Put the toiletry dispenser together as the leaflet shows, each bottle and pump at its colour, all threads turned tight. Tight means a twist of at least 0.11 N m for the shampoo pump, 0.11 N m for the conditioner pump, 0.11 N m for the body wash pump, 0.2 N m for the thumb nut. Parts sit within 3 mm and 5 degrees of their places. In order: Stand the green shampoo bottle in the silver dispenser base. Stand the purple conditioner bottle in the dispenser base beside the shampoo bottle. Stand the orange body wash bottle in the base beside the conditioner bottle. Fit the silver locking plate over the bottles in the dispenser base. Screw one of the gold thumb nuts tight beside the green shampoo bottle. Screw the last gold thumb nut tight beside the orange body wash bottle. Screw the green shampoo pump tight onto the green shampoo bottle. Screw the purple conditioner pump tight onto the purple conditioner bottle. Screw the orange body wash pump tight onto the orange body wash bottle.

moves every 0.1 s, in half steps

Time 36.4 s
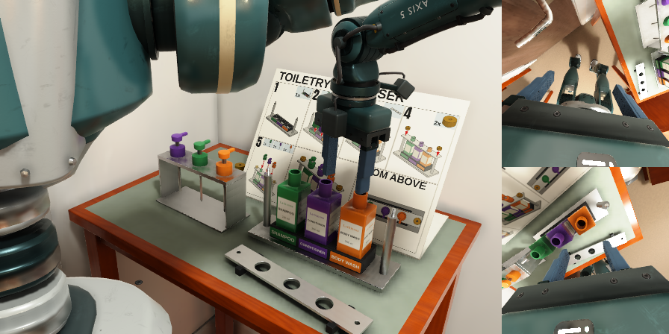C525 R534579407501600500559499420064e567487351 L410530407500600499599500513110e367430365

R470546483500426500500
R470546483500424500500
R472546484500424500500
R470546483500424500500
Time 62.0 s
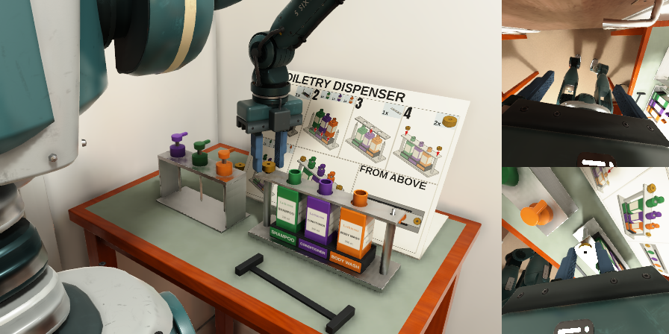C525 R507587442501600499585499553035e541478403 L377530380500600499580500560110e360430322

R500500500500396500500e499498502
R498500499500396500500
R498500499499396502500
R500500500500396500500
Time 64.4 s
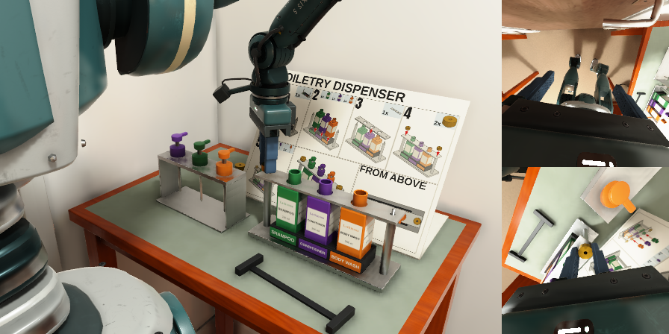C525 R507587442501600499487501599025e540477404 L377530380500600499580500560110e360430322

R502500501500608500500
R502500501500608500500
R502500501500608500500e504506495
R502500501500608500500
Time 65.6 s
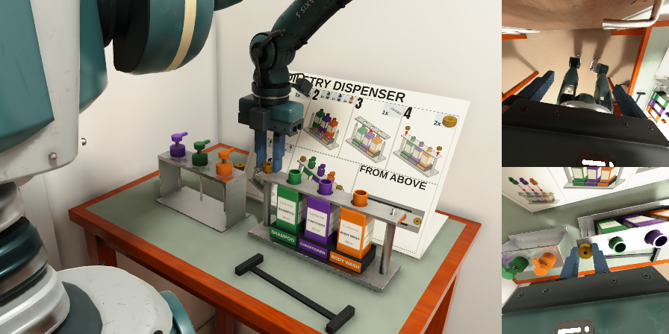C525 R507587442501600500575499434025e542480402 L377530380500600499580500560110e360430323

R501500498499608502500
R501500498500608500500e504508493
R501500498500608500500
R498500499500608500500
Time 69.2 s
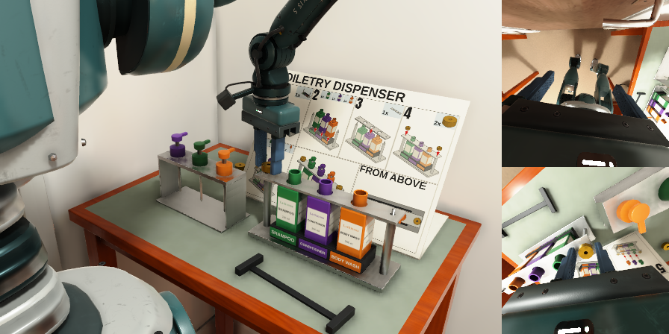C525 R507587441501600500434501575036e539476405 L377530380500600499580500560110e360430322

R500500500500396500500
R500500500500396500500
R501500498500402500485
R501500498500428500500
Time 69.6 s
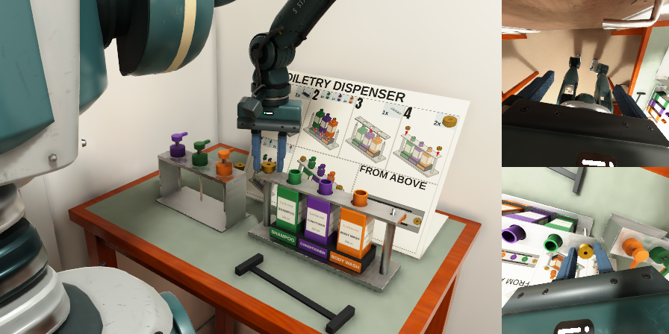C525 R507588441501600499401501511028e539475406 L377530380500600499580500560110e360430322

R500500500500458500500
R500500500500486500500
R499500502500510500500
R499500502500550500493
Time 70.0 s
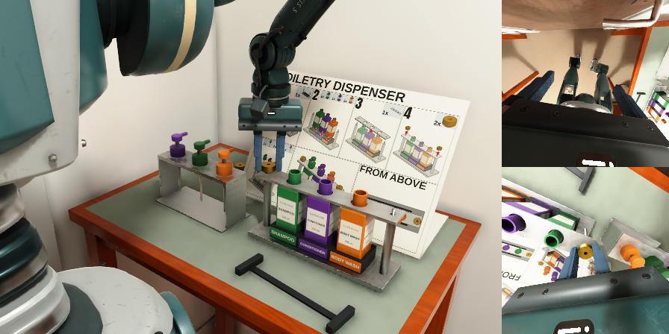C525 R507588441501600499400501508026e539475406 L377530380500600499580500560110e360430322

R499500502500588500504e504508495
R499500502500604500500
R499500502500608500500
R501500503500608500500
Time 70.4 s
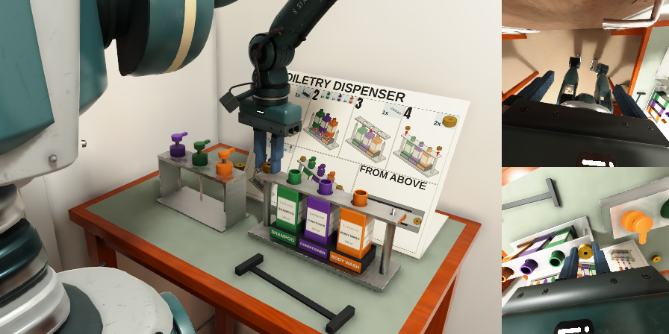C525 R507588441501600499434501575026e539476405 L377530380500600499580500560110e360430322

R501500503500606500500e504508495
R502500501500608500500
R502500501500608500500
R502500501500608500500e504508495
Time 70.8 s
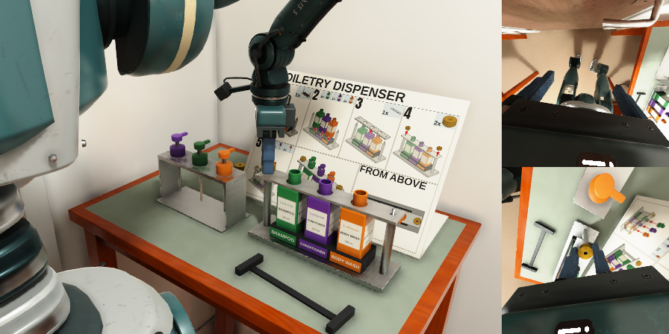C525 R507588442501600499509500600026e540477405 L377530380500600499580500560110e360430322

R502500501500606500500
R502500501500606500500
R503500499498608499500
R503500499498608499500e505508494
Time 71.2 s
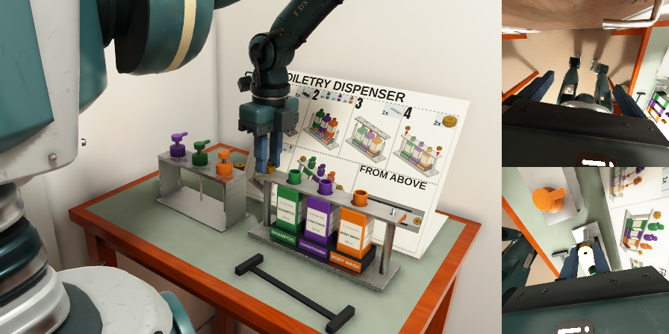C525 R507588442501600499578500563026e541478404 L377530380500600499580500560110e360430322

R503500499500608500500
R503500499500608500500
R503500499500606500500
R501500498498608499500
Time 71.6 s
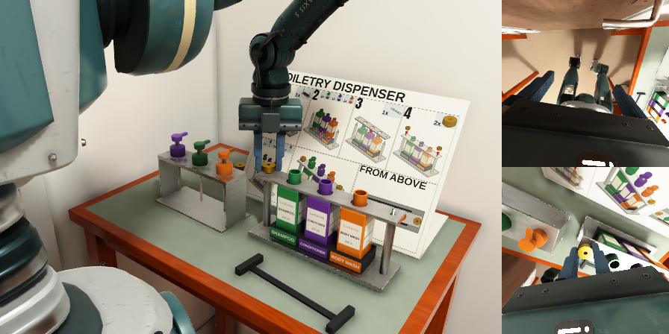C525 R507588442501600500599499488026e541479403 L377530380500600499580500560110e360430322

R501500498497608501500e505508494
R501500498500608500500
R501500498500608500500
R501500498500606500500
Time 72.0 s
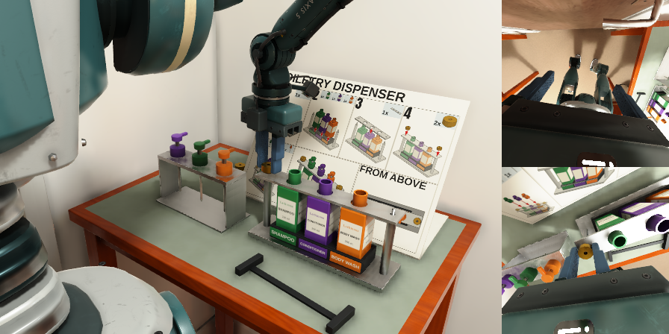C525 R507588442501600499560499420026e542480402 L377530380500600499580500560110e360430322

R501500498500606500500e504508493
R499500497500608500500
R499500497500608500500
R498500499500608500500
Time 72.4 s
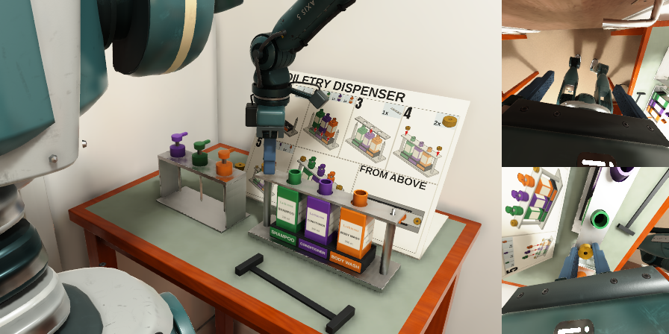C525 R508588442501600499484500401026e543481401 L377530380500600499580500560110e360430322

R498500499500600500500e505510494
R500500500500564500500
hold
hold
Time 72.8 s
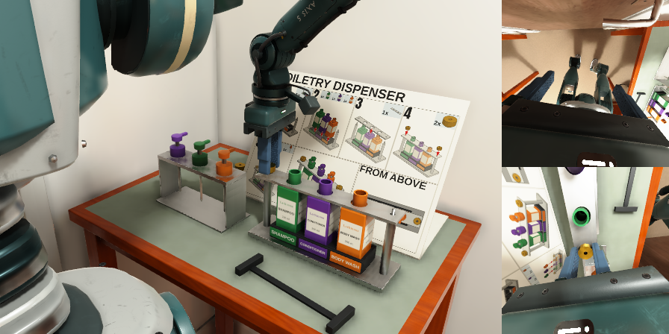C525 R507588441501600499448500415026e543482400 L377530380500600499580500560110e360430322

hold
R500500500500488500510
R499500502500472500509
R499500502500442500500
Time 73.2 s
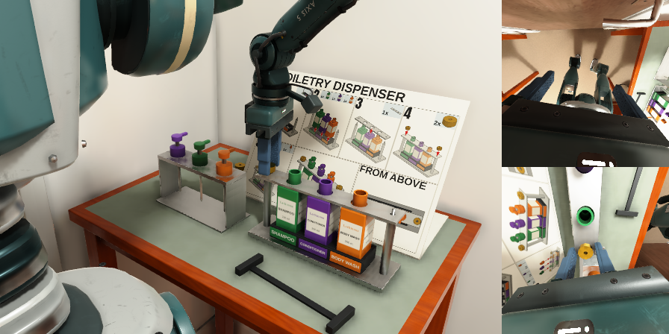C525 R507588442501600499462500408035e543482400 L377530380500600499580500560110e360430322

R500500500500412500500
R500500500500400500500
R500500500500398500500e499498502
R499500502500396500500
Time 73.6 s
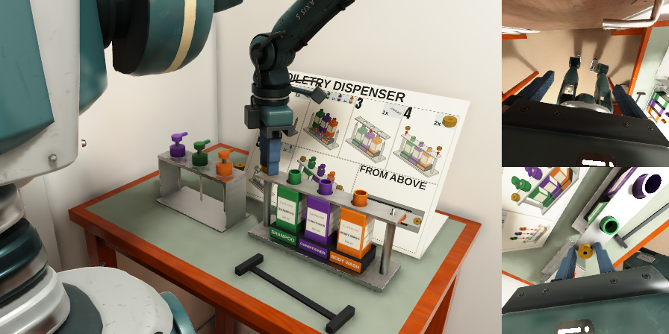C525 R507588442501600499534499406035e543481401 L377530380500600499580500560110e360430322

R499500502500396500500
R500500500500396500500
R500500500500396500500
R500500500500396500500e499498502
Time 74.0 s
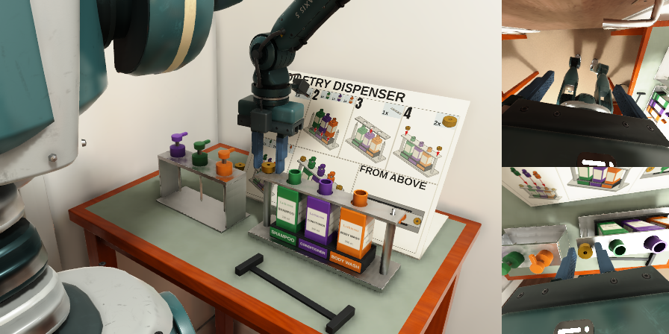C525 R507588442501600499591499458035e542479403 L377530380500600499580500560110e360430322

R499500502500396500500
R499500502500396500500
R498500499500396500500
R498500499500396500500e500498500
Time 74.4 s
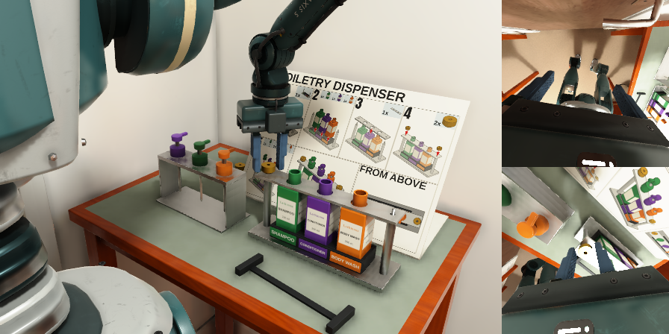C525 R507588442501600499594499534035e541479404 L377530380500600499580500560110e360430322

R501500498500396500500
R501500498500396500500
R498500499500396500500
R498500499500396500500
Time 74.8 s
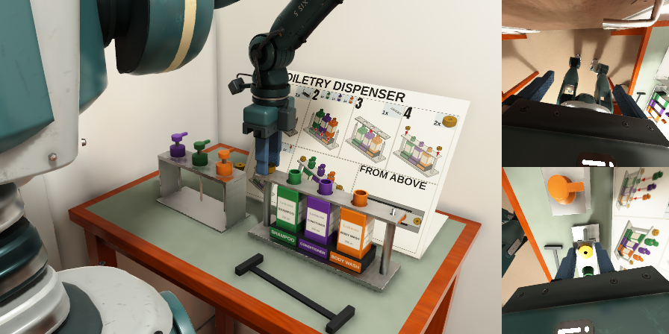C525 R507588442501600500543500590035e540478404 L377530380500600499580500560110e360430322

R500500500500396500500e496498503
R501500498500396500500
R500500500500396500500
R500500500500396500500e499498502
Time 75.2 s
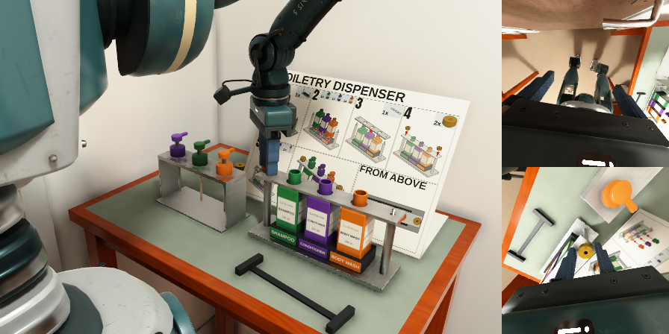C525 R507588442501600500467501594035e540476405 L377530380500600499580500560110e360430322

R500500500500396500500
R501500498500396500500
R501500498500396500500
R500500500500396500500
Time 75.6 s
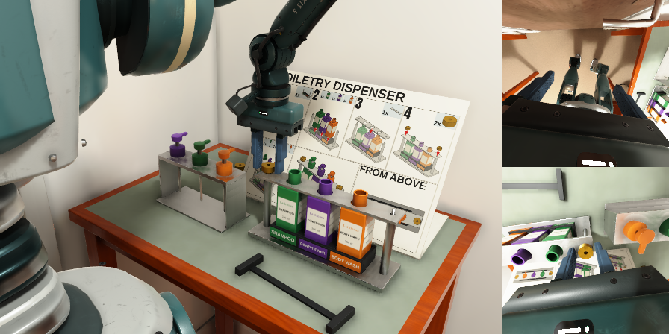C525 R507588441501600500410501543035e539475406 L377530380500600499580500560110e360430322

R500500500500402500485e499500502
R500500500500430500500
R500500500500460500500
R500500500500486500500
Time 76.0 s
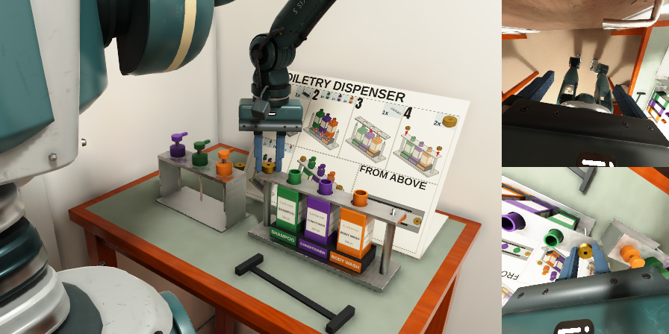C525 R507588441501600499400501500025e539475406 L377530380500600499580500560110e360430322

R500500500500510500500
R500500500500550500494
R500500500500588500500
R500500500500604500500
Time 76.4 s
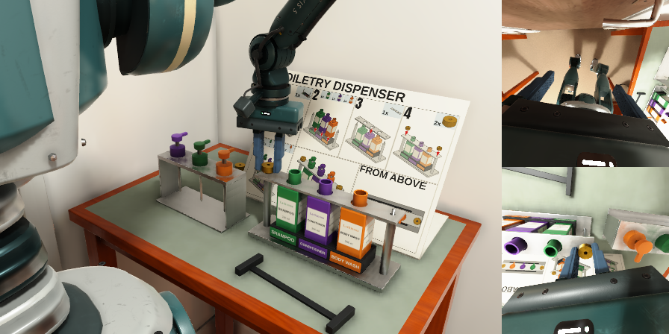C525 R507588441501600500410501544025e539475406 L377530380500600499580500560110e360430322

R500500500500606500500e505510494
R500500500500608500500
R500500500500608500500
R500500500500608500500
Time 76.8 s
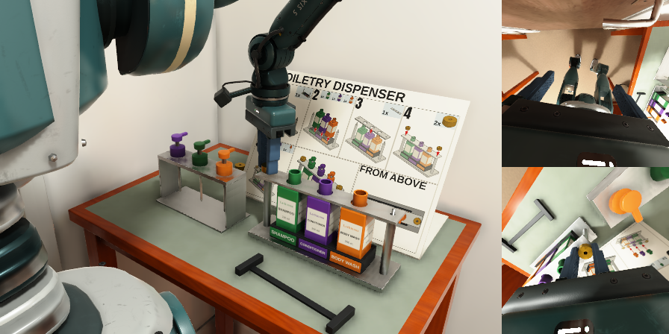C525 R507588442501600500469501595025e540476405 L377530380500600499580500560110e360430322

R502500501500606500500
R502500501499606502500e505508494
R502500501499608502500
R502502501500608500500
